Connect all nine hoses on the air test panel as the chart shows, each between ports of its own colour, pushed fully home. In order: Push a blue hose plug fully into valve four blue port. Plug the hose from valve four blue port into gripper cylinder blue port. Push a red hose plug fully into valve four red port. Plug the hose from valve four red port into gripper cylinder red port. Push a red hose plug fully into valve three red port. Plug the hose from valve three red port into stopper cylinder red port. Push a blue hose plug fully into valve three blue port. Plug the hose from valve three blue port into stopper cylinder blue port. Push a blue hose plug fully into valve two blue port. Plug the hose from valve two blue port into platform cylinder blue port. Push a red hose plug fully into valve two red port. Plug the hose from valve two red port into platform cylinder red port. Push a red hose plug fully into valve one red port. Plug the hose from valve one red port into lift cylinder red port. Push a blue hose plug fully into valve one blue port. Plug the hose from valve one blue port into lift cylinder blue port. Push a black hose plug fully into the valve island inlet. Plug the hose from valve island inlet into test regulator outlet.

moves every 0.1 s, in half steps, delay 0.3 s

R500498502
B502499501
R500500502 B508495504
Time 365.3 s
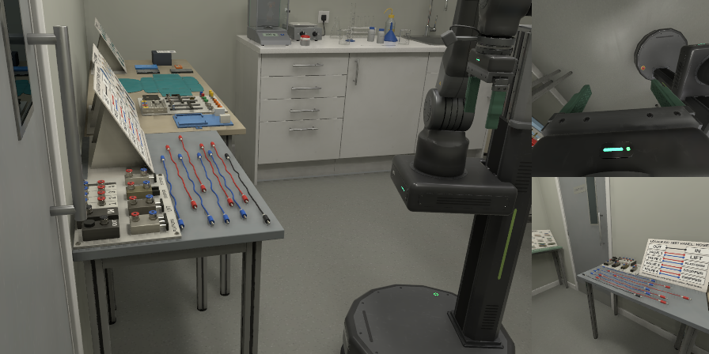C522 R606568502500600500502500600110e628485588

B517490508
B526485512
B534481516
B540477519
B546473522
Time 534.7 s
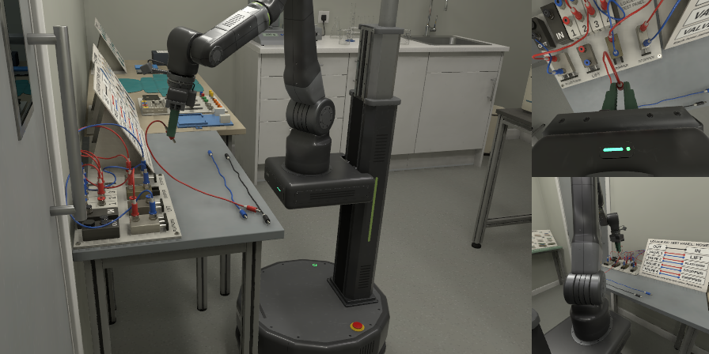C522 R437604570478598500496500600011e515504623

R432496422505540527500
R432498422507540526500
R435500426510540524500
R436506431510538524500
R448528451508530520500
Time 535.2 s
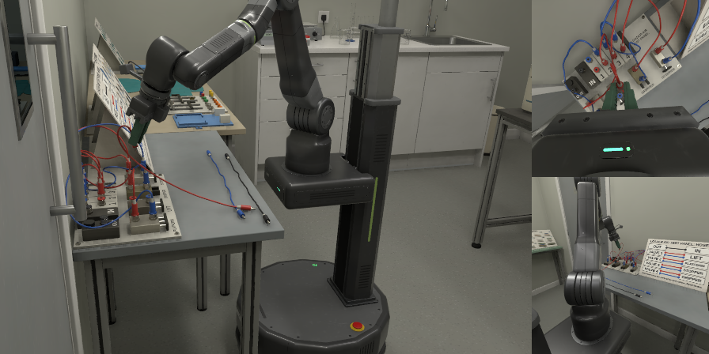C522 R417603546458589517536499593011e501518598

R464552477508522514500
R478560498506516509500
R485562503505512507500
R489558506503508505500
R491554504501504504500
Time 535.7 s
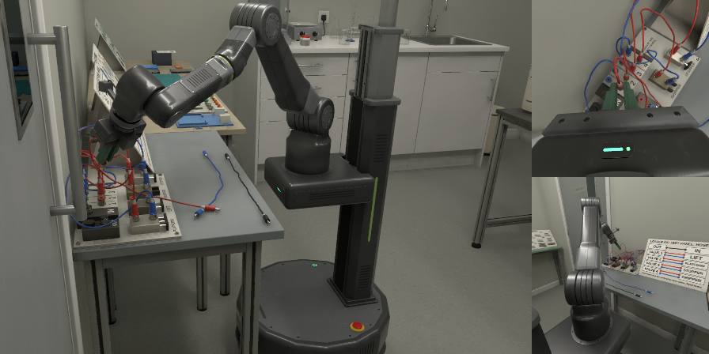C522 R405613535452580536559499581011e491536579

R495542503500502502500
R499530504
R502516502
R502506502
R502500502
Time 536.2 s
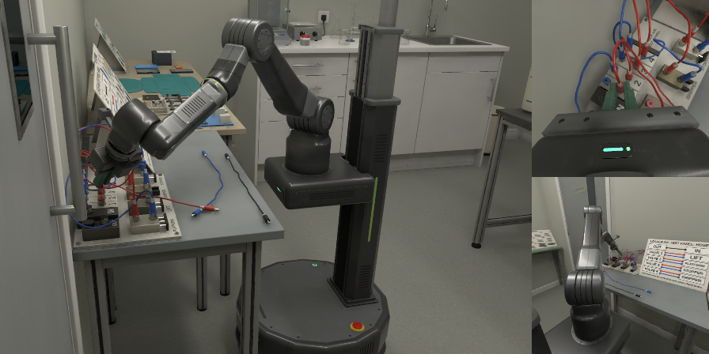C522 R403626536451578539562500578011e487543575

hold
hold
hold
hold
hold
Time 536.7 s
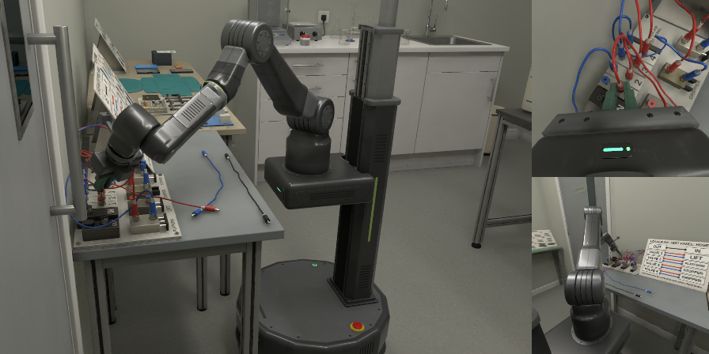C522 R403627536451578539562500578011e487543575

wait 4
R501496504
hold
hold
hold
R502504500
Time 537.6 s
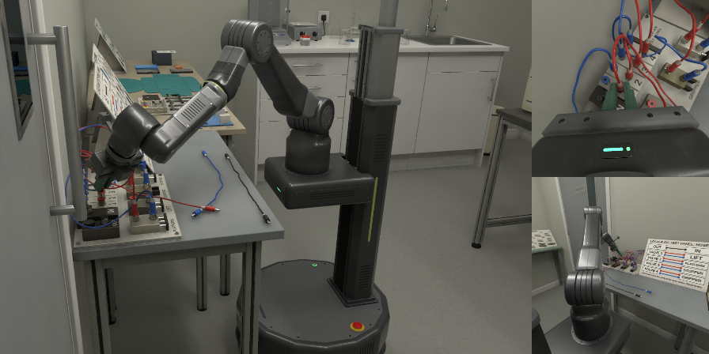C522 R403627536451578539562500578011e487543575

R500508500
R500510502
R502510502
R502510502
R502514500
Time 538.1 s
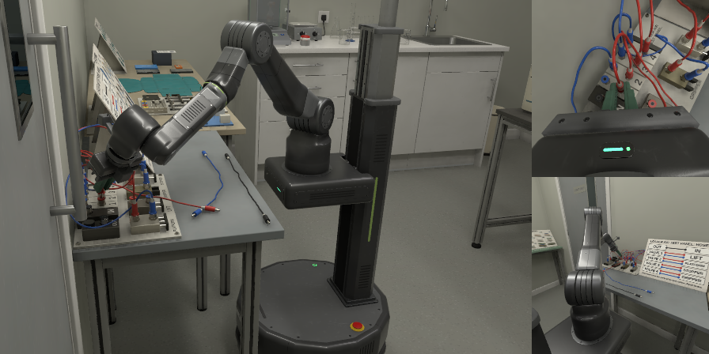C522 R402628536452578539562500578011e487544575

hold
hold
hold
hold
R504514503
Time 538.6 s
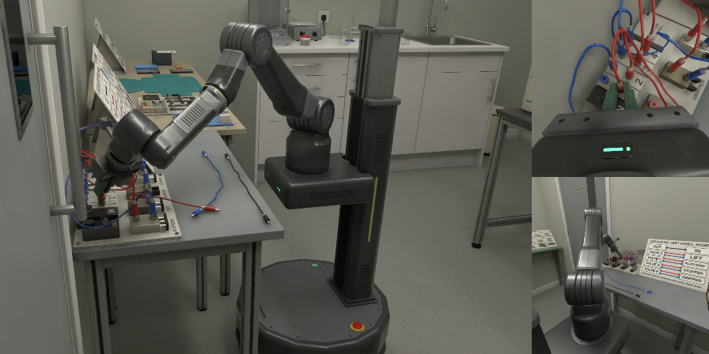C522 R402630536451578539562500578011e487545574

R504524503
R504530503
R502534502
R501526504
hold
R501514504
R502502502
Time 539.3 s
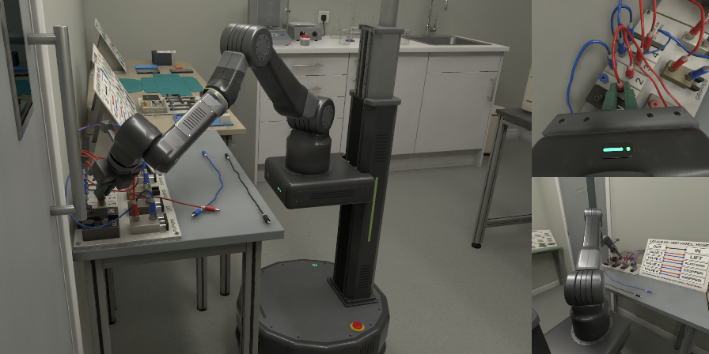C522 R402631536450577539562501578011e486546573

R502500502
hold
hold
R502500502498500500512
hold
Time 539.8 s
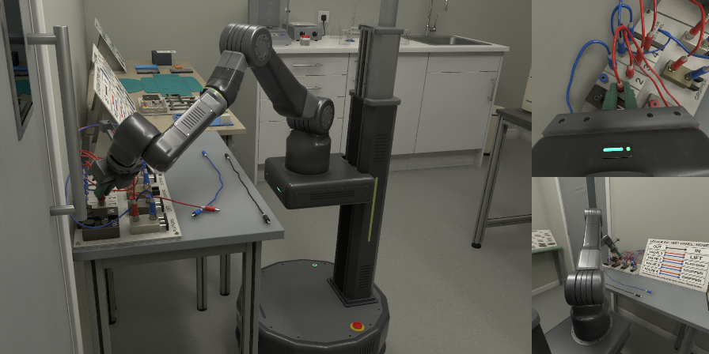C522 R402631536451578539562500578011e486546574

hold
hold
hold
hold
R509486498
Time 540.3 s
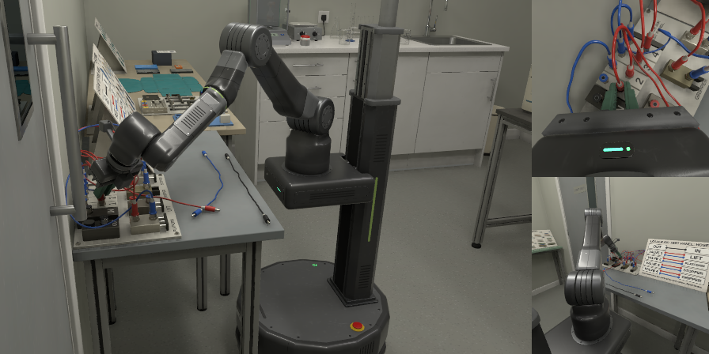C522 R402632536451578539562500578023e487545574

R521466488
R533446478
R542432471
R542420473494496491500
R534408480483490474500
R528408493475484463500
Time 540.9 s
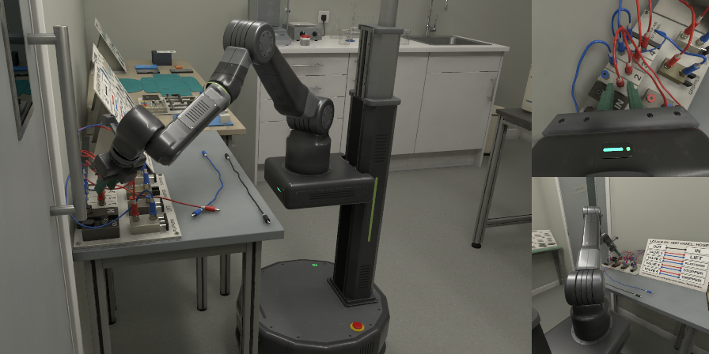C522 R407624532451578538562500578023e491541574

R529418506470482456500
R543446522469480449500
R561482544471480448500
R574510559473480448500
R581522566476480446500
